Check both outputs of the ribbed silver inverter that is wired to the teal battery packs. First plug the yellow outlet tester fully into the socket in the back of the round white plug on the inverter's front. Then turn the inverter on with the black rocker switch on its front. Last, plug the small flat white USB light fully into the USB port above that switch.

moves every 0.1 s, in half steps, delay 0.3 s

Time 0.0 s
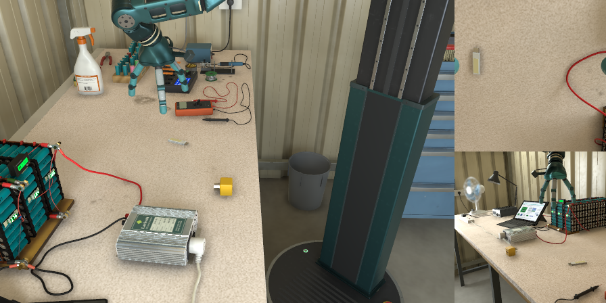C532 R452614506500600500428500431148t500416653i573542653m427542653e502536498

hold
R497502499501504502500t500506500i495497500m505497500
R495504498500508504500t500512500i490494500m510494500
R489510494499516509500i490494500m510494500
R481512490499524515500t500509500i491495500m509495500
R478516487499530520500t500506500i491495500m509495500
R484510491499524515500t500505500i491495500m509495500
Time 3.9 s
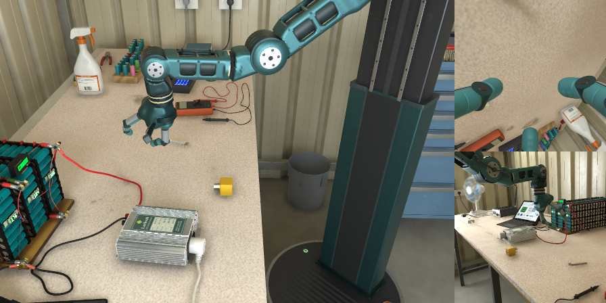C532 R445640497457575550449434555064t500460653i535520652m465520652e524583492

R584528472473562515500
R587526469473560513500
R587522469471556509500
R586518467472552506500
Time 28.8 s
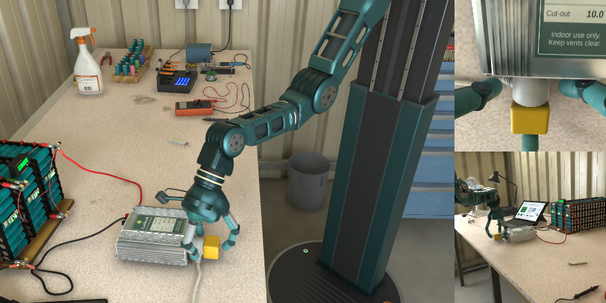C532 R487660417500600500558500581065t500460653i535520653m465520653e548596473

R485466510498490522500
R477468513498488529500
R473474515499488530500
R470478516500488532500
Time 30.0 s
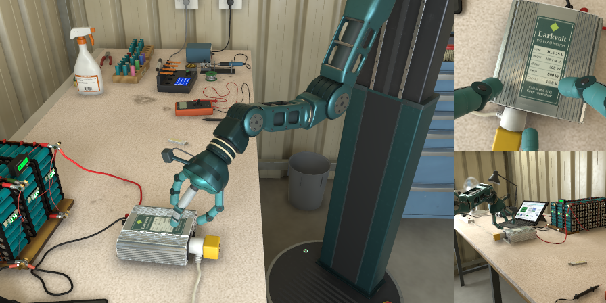C532 R473645424449586493532527591065t500460653i535520653m465520653e560605484

hold
Rt500498500i502501500m499501500
Rt500487503i511506503m489506503
Rt500475503i524514503m476514503
Rt500464501i530517501m471517501
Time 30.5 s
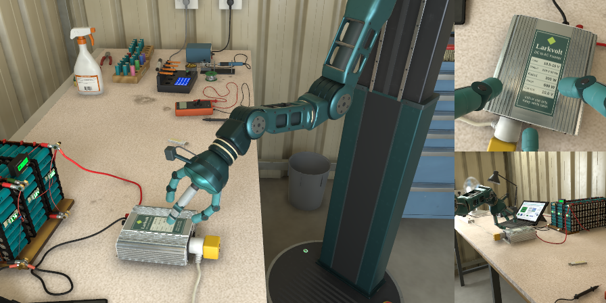C532 R472645424446584493529527592065t500460653i535520653m465520653e561605485

Rt500467497i528516497m472516497
Rt500480497
Rt500491497
hold
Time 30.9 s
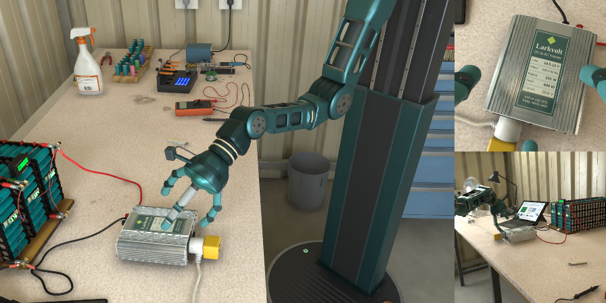C532 R472645424446584493530527592140t500420654i567539654m433539654e561605485

hold
Rt500501500
R497506499t500513501i495497500m505497500
R497512499t500514501i490494500m510494500
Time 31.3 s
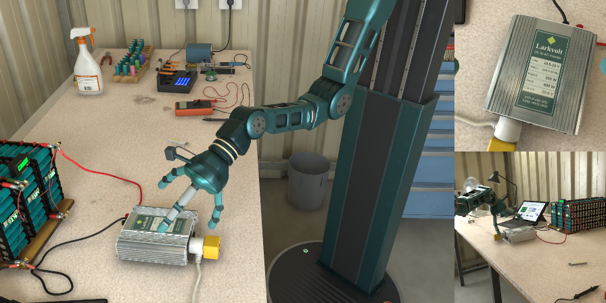C532 R472645424446584493530527592148t500416652i572542653m428542653e561605485

R497520499m510494500
R495526498t500506499i492495499m508495499
R495528498498500501500t500501501i493496502m507496502
R495526498t500494500i500500499m501500500
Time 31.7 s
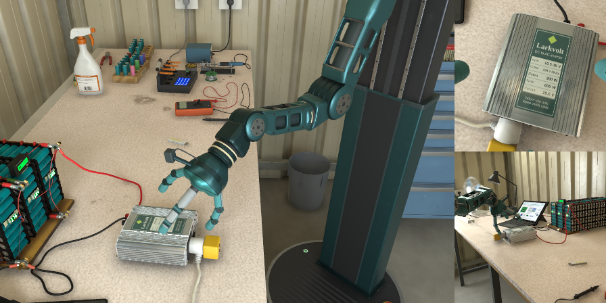C532 R472648424446584493530527592129t500429653i564537653m436537653e561605484

R496526500t500498500i499499500m501500500
R493524498t500502499i500500499
R491518499t500505500i495497500m504498500
R487510501t500517501i480488501m520488501
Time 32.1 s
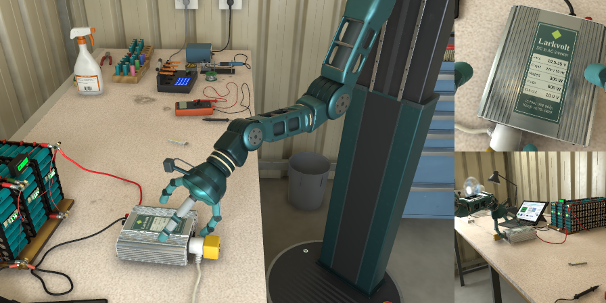C532 R471653424446584492530528591124t500427653i560535653m441534653e560605484

R487506501t500504500i496498500m504498500
R485504501t500498499i505503499m496503499
R485500499m491505499
R487502501m493504499
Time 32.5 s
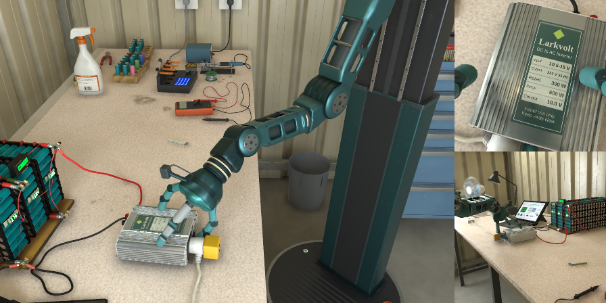C532 R469657423446584492530528591103t500438653i549528654m447531653e558604483

hold
R498500501
R506500500
R513496499m501499500
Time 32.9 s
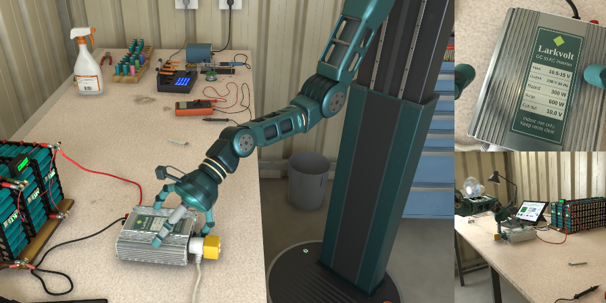C532 R466657423446584492530528591122t500432652i559534652m438536652e556603482

R519488499m502499500
R522476500m503498500
R520460501
R513450501
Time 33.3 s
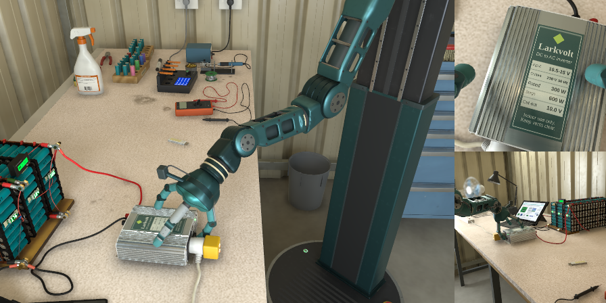C532 R469656423446584492530528591122t500432652i559534652m439535652e558604483

R510454503m501500501
R505464502
R503482501
R500494500
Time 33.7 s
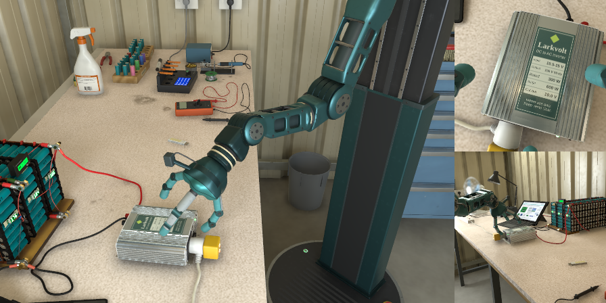C532 R472645424446584492529528591120t500432652i559534652m441534652e561605485

hold
hold
R500500504504496500500t500506500i494497500m504497500
R497498510508490499500t500511500i490494500m509495500
R496496519513480499500t500511500i489494500m510494500
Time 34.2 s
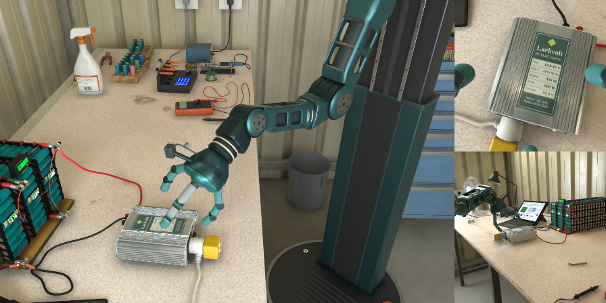C532 R472644424446584492529527592120t500432652i559534652m441534653e561605485

R496496527516472498500t500508500i489494500m510494500
R494496534523464498500t500505500i489494500m510494500
R491492538525458497500t500504500i489494499m510494500
R492492540526454496500t500505500i490494495m510494497
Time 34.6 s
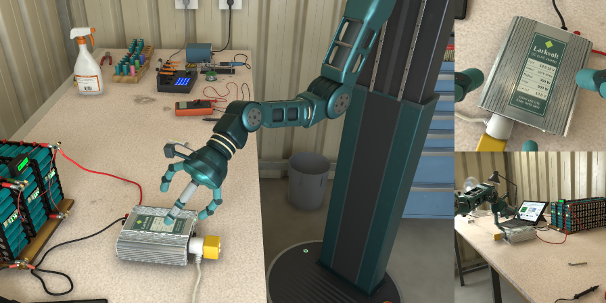C532 R472643429448585492514517598094t500443652i547527652m452528653e560605486

R491494544526454496500t500507500i490494490m510494492
R491496544526456496500t500510499i489494486m510494488
R491496544526456496500t500512494i490494489m511494487
R491496544525456497500t500512490i491495494m510494491
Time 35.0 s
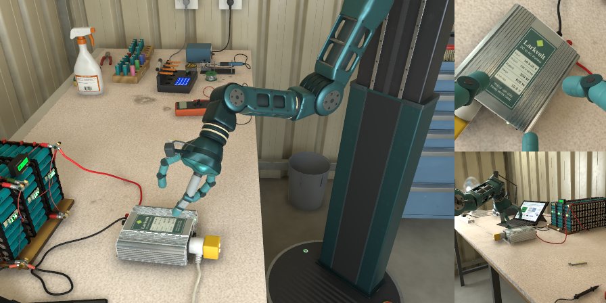C532 R470642437452587492481498598069t500450652i533519645m465520648e554603488

R492496546525454497500t500511487i497498498m508495495
R493498548524454495500t500512489i496498499m502499498
R491496549524454495500m503498499
R488498547525456497500t500507498
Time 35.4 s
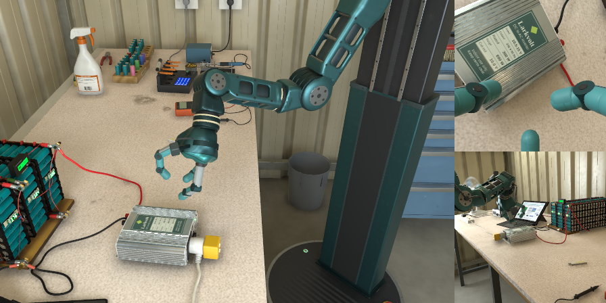C532 R468641447455589492450482584044t500465641i524514637m476514637e547600489

R486498546523456498500t500501502i498499499m503498499
R479496547522454500500t500500502i490495495m509495495
R471494548521454505500t500497499i499500500m500500501
R463494544521454511500t500503498m499500501
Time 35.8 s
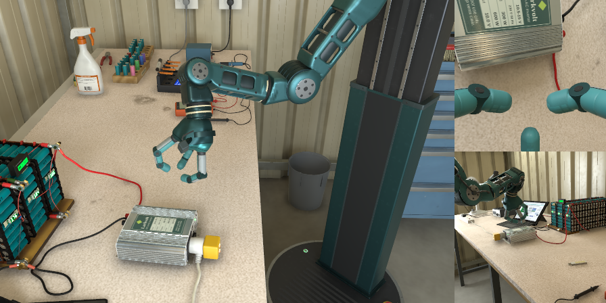C532 R466641457459591493425471559035t500472638i522513636m478512636e539596490

R459496544522456513500m496502502
R458496542522456513500m498501501
R461498543522456513500t500501500
R468498545523456510500
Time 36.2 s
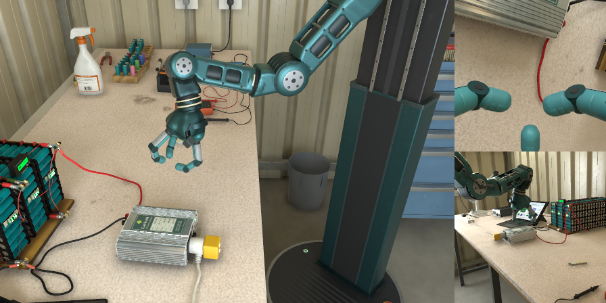C532 R459640465455589492414459531033t500474637i521512636m479512636e533591491

R477500545524454506500
R485502544525454503500
R490504547525456499500
R496504546526456496500
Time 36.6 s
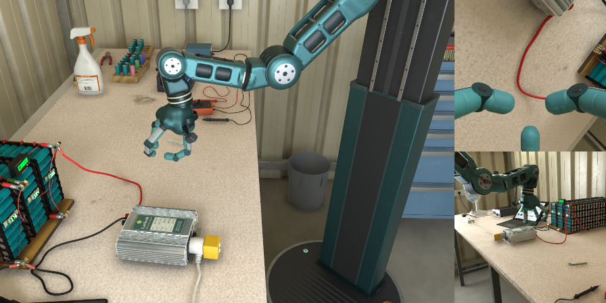C532 R451640476452587491413451489033t500475637i521512636m479512636e528587492

R503504546525456493500
R510506548524456489500
R513506551523456487500
R520506552521456483500
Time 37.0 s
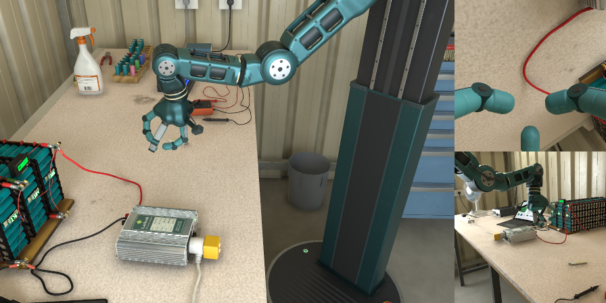C532 R451641485456590492420457458033t500475637i521512636m479512636e526586494

R525508553521456481500
R523508553519456482500
R519508550517456483500
R512506549516454485500
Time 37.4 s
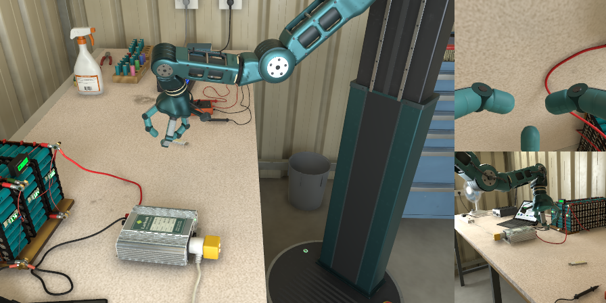C532 R455643497471596494438477425033t500475637i521512636m479512636e526586496

R504508550515452490500
R497508548512450493500
R495506547510450494500
R493506548511450496500
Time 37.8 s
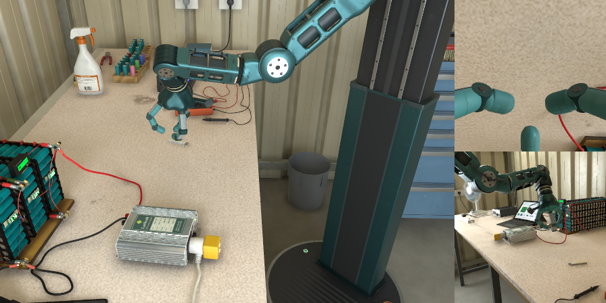C532 R457644508482598497466491407033t500475637i521512636m479512636e527587499

R492508546509450496500
R492510546509450496500
R491510544507450495500
R493510543507450495500
